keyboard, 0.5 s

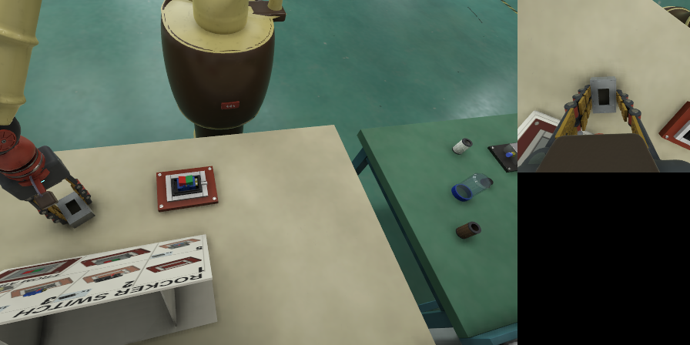R -361 634 264, 1 100 1, 73 -1 68, 49. Camera 665, 11 85 52, 99 -12 0

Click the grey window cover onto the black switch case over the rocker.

> d25 r60 w7 q8 x10
